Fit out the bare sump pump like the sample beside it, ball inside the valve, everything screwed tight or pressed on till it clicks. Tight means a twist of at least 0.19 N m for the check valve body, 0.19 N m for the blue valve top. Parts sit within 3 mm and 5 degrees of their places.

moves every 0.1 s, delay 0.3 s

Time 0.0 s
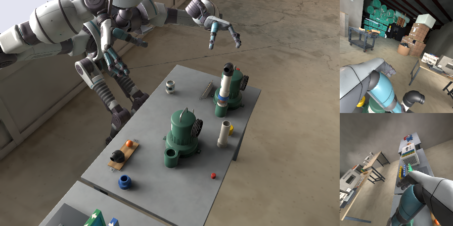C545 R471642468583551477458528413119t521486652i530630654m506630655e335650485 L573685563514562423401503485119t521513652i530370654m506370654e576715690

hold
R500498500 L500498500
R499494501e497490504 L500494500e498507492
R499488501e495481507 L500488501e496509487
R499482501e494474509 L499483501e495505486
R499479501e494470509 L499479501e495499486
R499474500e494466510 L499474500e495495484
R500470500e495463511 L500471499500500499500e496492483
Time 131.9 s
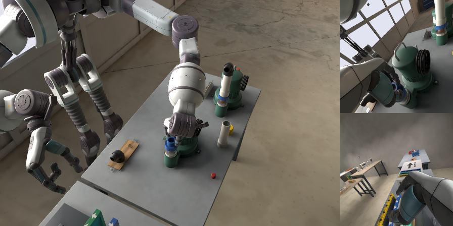C545 R430678361570564469459500409035t521520653i522596655m509555593e297680424 L509741451500600500539500408023t528460651i533423653m508411654e520650528

Li500498500
Lt500501499i500498499m500499499
Li500498500
Lt499502500i500496500m500497500
Lt497510501i500490501m500493500
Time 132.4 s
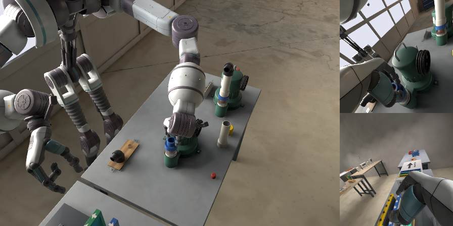C545 R430678361570564469459500409035t521520653i522596655m509555593e296680424 L509741451500600500538500408028t529463652i533420653m508409654e520650528

Lt494516501i500486501m501492500
Lt494514501i500490501m501495500
Lt496507501i500495501m501499501
Lm501502501
L500500500500499500500m500503500
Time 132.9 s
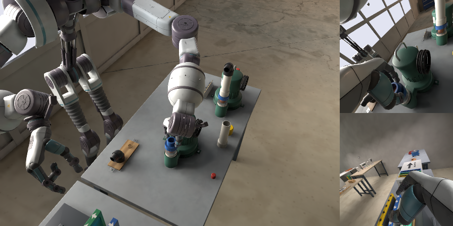C545 R430678361570564469459500409035t521520653i522596655m509555593e296680424 L509741451500600500539500408049t525474652i533408654m508402654e520650528

L498500500500493500500m500503500
L496500500500487500500t499500500m500503500
L495500500500484501500
L495500500500484501500m500501500
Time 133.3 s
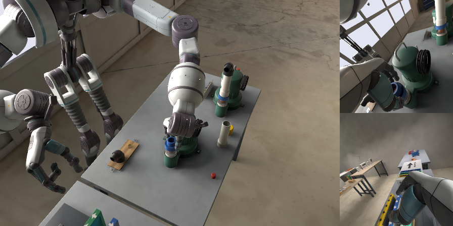C545 R430678361570564469459500409035t521520653i522596655m509555593e296680424 L509741451500600500540500408053t522479653i533406655m509404655e520650528

L496500500500489500500e503501504
hold
hold
Lt500498500i500502500m500502500
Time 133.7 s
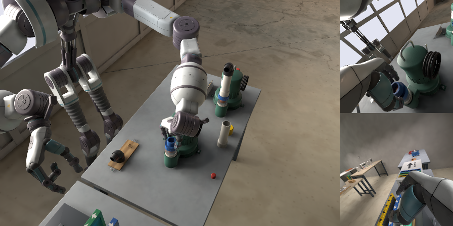C545 R430678361570564469459500409035t521520653i522596655m509555593e296680424 L507741451500600500559500419052t521478653i533406655m509406655e521653531

Lt500495500i500505500m500506500
Lt500491500i500508500m500509500
Lt500489500i500510500m500511500
Lt500489500i500511500m500507500
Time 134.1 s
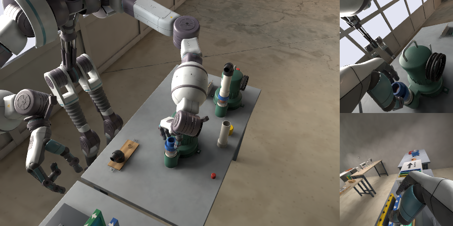C545 R430678361570564469459500409035t521520653i522596655m509555593e296680424 L506741451501600500560500420050t521478653i533407655m509407655e522652531

Lt500502500i500505500m500501500
Lt501493498m500505498
Lt502477494i499509497m499512495
Lt504463488i498515495m499518493
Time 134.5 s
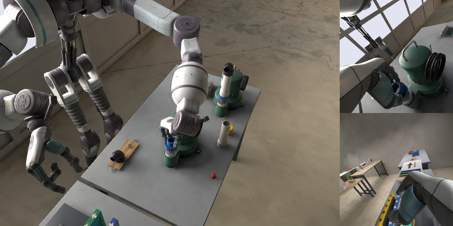C545 R430678361570564469459500409035t521520653i522596655m509555593e296680424 L507741451500600500560500420035t521471654i534416655m509415656e522652531

Lt504460486i498518494m499519492
L500500500500503500500t504460486i497519494m499520492
L500500500500520500500
L500500500500538500500e491489485
L500500500500549500500
